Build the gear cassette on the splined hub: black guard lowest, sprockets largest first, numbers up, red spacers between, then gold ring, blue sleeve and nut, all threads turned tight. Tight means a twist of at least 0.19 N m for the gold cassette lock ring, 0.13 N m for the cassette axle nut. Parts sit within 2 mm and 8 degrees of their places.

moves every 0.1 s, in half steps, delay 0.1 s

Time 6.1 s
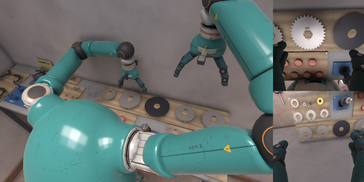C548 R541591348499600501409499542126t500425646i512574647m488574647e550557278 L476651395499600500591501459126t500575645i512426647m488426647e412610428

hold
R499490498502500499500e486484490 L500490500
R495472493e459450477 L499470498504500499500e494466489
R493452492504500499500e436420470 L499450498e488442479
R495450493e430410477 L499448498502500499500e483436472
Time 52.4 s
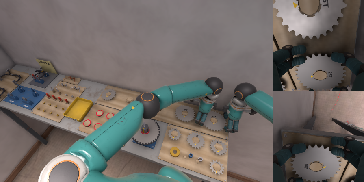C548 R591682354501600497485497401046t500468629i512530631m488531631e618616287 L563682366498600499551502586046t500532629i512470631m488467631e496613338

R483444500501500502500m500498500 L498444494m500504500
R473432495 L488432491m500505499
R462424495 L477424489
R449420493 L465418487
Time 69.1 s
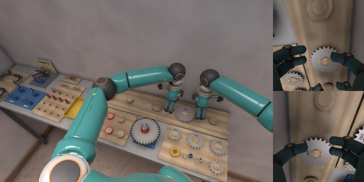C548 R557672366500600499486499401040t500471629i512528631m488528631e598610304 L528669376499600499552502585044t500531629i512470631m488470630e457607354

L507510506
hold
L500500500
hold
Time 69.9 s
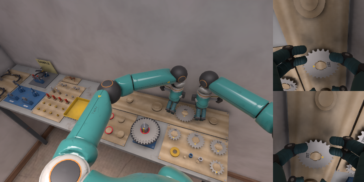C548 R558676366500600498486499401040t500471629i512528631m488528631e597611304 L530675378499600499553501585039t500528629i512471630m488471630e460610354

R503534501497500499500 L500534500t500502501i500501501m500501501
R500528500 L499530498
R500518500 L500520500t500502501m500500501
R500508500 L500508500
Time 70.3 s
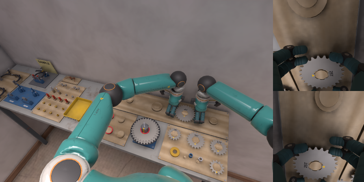C548 R558683366501600497487497401040t500471629i512528631m488528631e596615304 L530682378499600498553502585039t500529630i512472631m488472631e461614353

hold
hold
L500500500500498500500
hold
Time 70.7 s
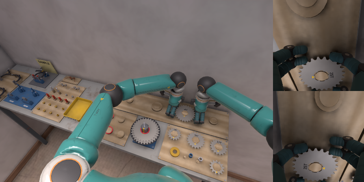C548 R558683366501600497487497401040t500471629i512528631m488528631e595616304 L530683378499600499553502585040t500529630i512472631m488472631e461614353

hold
R498500501
R494500502 L504500501
R492500503 L506500500
R492500503 L508500497
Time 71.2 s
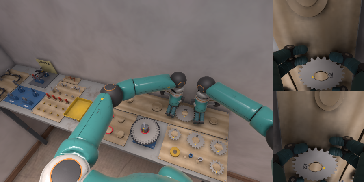C548 R557683367501600497487497401040t500471629i512528631m488528631e595616304 L530683378499600499552502585040t500529630i512472631m488472631e462614353

R490500502 L509500497
R490500502 L509500497
R490502502500498500500m500499499
R490502502 L508500497i500500499m500503499
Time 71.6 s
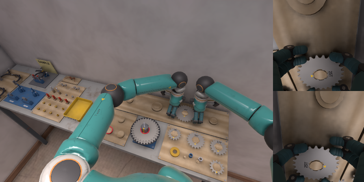C548 R557683367501600497486497401041t500471629i512528631m488529631e594616305 L531682378499600499552502585041t500529630i512472631m488470631e463614352

R490496502 L508494497
R489486500m500498500 L508484497m500504499
R489470500m500497500 L503470497
R486454497 L500452494m500504499
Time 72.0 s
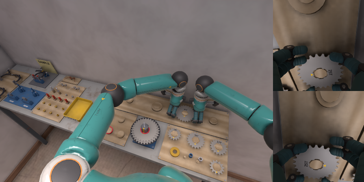C548 R556682367502600497486497401041t500471629i512528631m488529630e594615305 L531681378498600498552502585041t500529630i512472630m488470631e463614353

R477440489 L491440486m500505499
R466432483 L480434480
R452426479 L468428476500502500500t500500499
R441426473m500497499e493458509 L457426469m500506498
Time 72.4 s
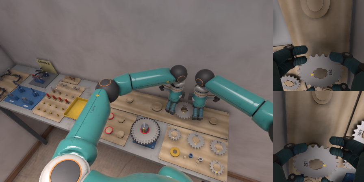C548 R553670365502600497486498401041t500470630i512528631m488529631e595610305 L528670376499600499552502585041t500529630i512472630m488470631e457608354

R431426463t500501500 L446426462
R425432457 L439430456m500506499
R418440456499500503500 L432440455t500499500m500506499
R413452453 L429452451
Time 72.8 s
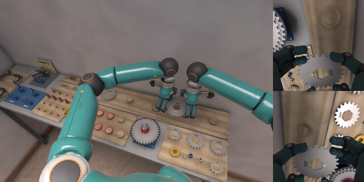C548 R541655358502600498486498401041t500470630i512528631m488529631e593602307 L515654368498600499553501585041t500530629i512472630m488471631e443600355

R412468451t500502500 L426468450497502499500
R412480451m500496499 L427480452t500498499m500506498
R415490454498500501500 L430492453
R420496457 L435496456m500507498
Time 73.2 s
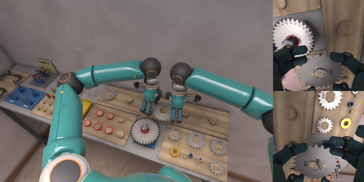C548 R524648348502600498485498401041t500470630i512528631m488529631e586599310 L498647358499600499554502584041t500530630i512472630m488471631e425596352

R428498460t500502499m500496498 L442498459
R436498464 L449498465t500497499
R447500472499500503500m500495498 L462500471
R458502479 L473502478
